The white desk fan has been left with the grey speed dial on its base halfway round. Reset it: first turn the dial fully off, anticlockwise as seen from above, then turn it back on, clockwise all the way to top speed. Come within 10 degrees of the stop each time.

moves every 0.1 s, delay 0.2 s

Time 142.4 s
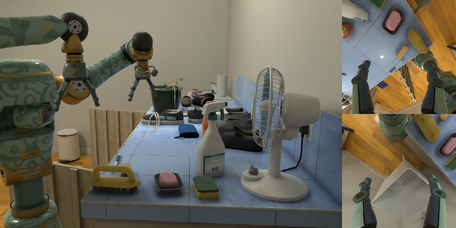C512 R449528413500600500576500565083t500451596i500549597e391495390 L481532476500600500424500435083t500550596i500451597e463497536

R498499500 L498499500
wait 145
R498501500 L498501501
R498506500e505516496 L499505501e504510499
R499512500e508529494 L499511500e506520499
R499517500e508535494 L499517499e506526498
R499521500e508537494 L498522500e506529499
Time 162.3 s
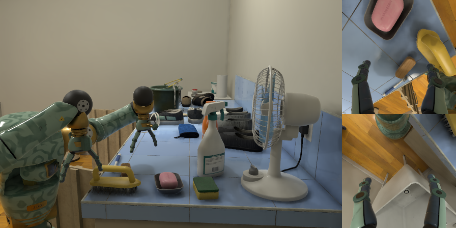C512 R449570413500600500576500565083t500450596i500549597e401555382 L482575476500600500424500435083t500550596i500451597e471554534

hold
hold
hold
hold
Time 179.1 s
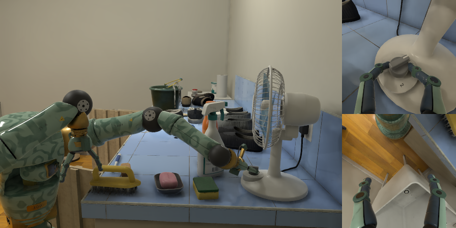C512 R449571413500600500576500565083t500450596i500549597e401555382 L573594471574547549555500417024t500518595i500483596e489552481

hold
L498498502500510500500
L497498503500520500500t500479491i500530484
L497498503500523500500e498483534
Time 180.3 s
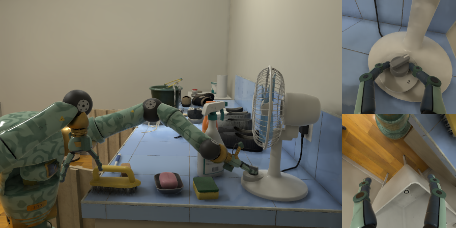C512 R449570413500600500576500565083t500450596i500549597e401555382 L573594471587547513515500401027t500520596i500482596e487547498

Lt500505500i500495500
Lt500502500
L498498500500498500500
L499498499500485500500t500499500
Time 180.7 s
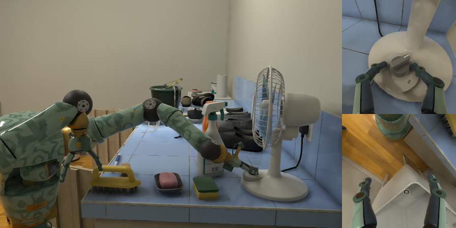C512 R449571413500600500576500565083t500450596i500549597e401555382 L573594472587547513515500401038t500525596i500476596e487547498

L500498498500472499500
L500498497500466499500
L499499498500468500500t500495500i500505500
L497500498499480500500
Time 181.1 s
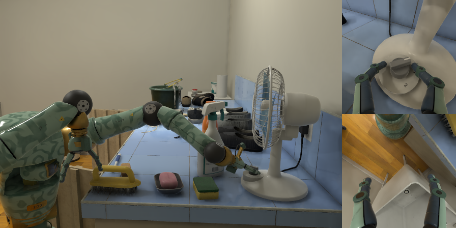C512 R449571413500600500576500565083t500450596i500549597e401555382 L574594471581546537542500409038t500525596i500476596e488549489

Lt500495500
L497497501500499500500t500495500i500505500
Lt500495499i500507499
Lt500483494i500524490
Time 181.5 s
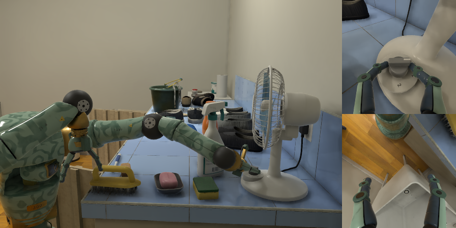C512 R449570413500600500576500565083t500450596i500549597e401555382 L573594471569547555562499422029t500520596i500480597e489556476

Lt500472485i500536476
Lt500471483i500538472
L497498501500502500500t500472484i500536475
L497498502500510500500t500474487i500534479
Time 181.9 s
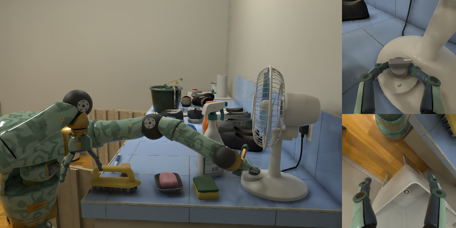C512 R449571413500600500576500565083t500450596i500549597e401555382 L574594471569547555562500422024t500518596i500483596e489557476

L497498503500518499500t500476488i500533480
L496498503500522499500t500477489i500532482
L496498503500523500500i500531482
L497499503500524500500i500531483
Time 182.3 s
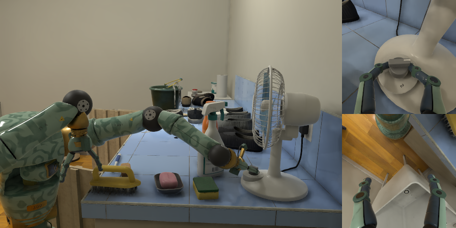C512 R449571413500600500576500565083t500450596i500549597e401555382 L574594471578546542547500412023t500518596i500483596e489551482

L497499502500522500500t500482493i500524489
L497499502500514500500t500494499i500509498
L497499501t500501500i500499500
Lt500503500i500497500
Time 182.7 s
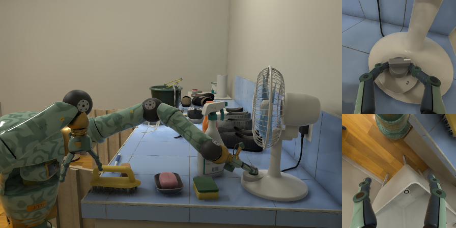C512 R449570413500600500576500565083t500450596i500549597e401555382 L573594471587547515517500401024t500518596i500483596e487546495

Lt500504500i500495500
hold
Lt500502500
Li500497500
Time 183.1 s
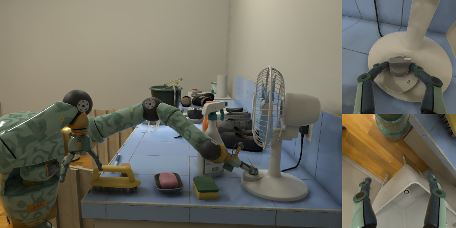C512 R449571413500600500576500565083t500450596i500549597e401555382 L573594471587547513515500401031t500522596i500480596e487546497

L498498500500498500500t500501500
L499498500500485500500t500501500
L500498499500472500500
L500498497500466500500t500501500
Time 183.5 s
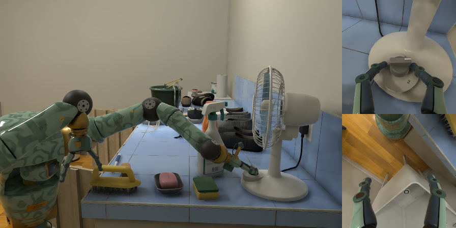C512 R449570413500600500576500565083t500450596i500549597e401555382 L573594472587547517519500402036t500524596i500477596e487546496

L499498497500468500500t500495500i500505500
L497500498500480500500
hold
Lt500496500i500505500
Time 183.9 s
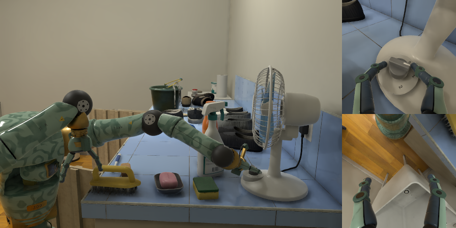C512 R449571413500600500576500565083t500450596i500549597e401555382 L574594471570547553560500420034t500522596i500478596e489554478

Lt500491498i500513497
Lt500479491i500528486
L497498501500501499500t500476488i500531482
L497498501500509499500t500476489i500530483
